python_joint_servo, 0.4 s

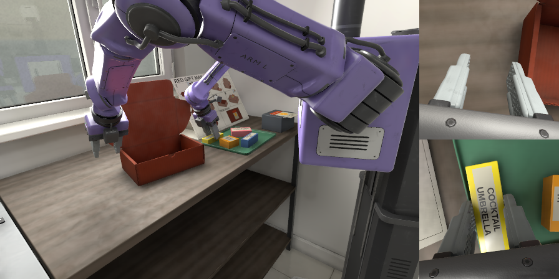R joints 123 33 32 102 -49 -86 8, 466 -300 31, -16 -37 -92, -92 39 0, 35. L joints 125 32 41 93 -56 -37 -164, 637 145 129, 45 -29 -84, -61 -79 -5, 45. Torso joints 716. Base. Camera 155 660 382, 30 -89 -35, -95 -31 -4
right.servo_j([2.149, 0.580, 0.551, 1.787, -0.849, -1.502, 0.139])
right.gripper.move(0.035)
left.servo_j([2.183, 0.556, 0.709, 1.615, -0.986, -0.639, -2.856])
left.gripper.move(0.045)
torso.move(0.716)
base.move(0.000, 0.000, 0.000)

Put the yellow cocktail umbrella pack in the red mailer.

right.servo_j([2.232, 0.594, 0.542, 1.832, -0.797, -1.546, 0.145])
right.gripper.move(0.032)
left.servo_j([2.186, 0.558, 0.707, 1.619, -0.988, -0.637, -2.854])
